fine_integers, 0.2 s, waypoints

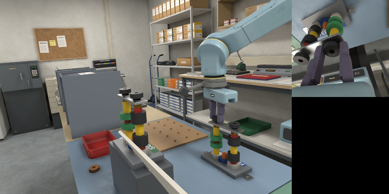R 552 -98 144, 1 0 -100, -20 -98 0, 27. Camera 981 324 344, -42 -88 -22, -89 45 -8
55199,-9776,14430,-31225,3178,-148,2651

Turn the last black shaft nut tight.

56094,-9783,14430,-30473,-7428,-116,3222
